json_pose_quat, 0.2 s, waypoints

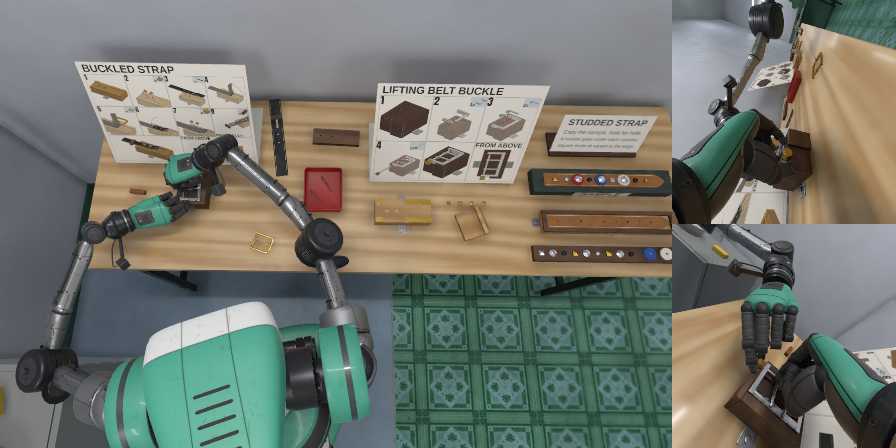R 603 152 65, -1 26 -97, -3 97 26, 0, tips 21 44 81, 18 42 122, 6 43 74, -10 40 66, -22 38 60. L 556 164 54, 55 -40 -74, 17 91 -37, 16, tips 15 -26 124, 15 -70 126, 7 -43 74, -10 -40 66, -21 -39 59. Base. Camera 121 -187 1149, 28 -5 -96, -16 -99 1
{"right": {"position": [0.603, 0.152, 0.065], "rotation": [0.004, 0.017, -0.991, -0.131], "gripper": 0.000, "thumb": [0.021, 0.044, 0.081], "index": [0.018, 0.042, 0.122], "middle": [0.006, 0.043, 0.074], "ring": [-0.010, 0.040, 0.066], "little": [-0.022, 0.038, 0.060]}, "left": {"position": [0.556, 0.164, 0.054], "rotation": [0.300, 0.023, 0.931, -0.206], "gripper": 0.016, "thumb": [0.015, -0.026, 0.124], "index": [0.015, -0.070, 0.126], "middle": [0.007, -0.043, 0.074], "ring": [-0.010, -0.040, 0.066], "little": [-0.021, -0.039, 0.059]}, "base": [0.000, 0.000, 0.000]}

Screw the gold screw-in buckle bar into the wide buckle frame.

{"right": {"position": [0.605, 0.148, 0.059], "rotation": [0.004, 0.016, -0.992, -0.128], "index": [0.020, 0.035, 0.118]}, "left": {"position": [0.560, 0.165, 0.050], "rotation": [0.268, -0.037, 0.890, -0.366], "gripper": 0.015, "thumb": [0.016, -0.025, 0.124], "index": [0.015, -0.068, 0.125]}, "base": [0.000, 0.000, 0.001]}
